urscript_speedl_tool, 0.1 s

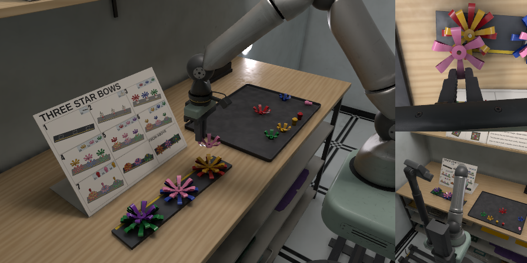R 10 544 832, 1 100 0, -53 0 -85, 11. Camera 1455, 0 53 84, 100 0 0

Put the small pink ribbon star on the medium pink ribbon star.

speedl(in_tool([-0.003, 0.232, 0.000, -0.01, -0.03, 0.12]), a=5)
rq_move(240)
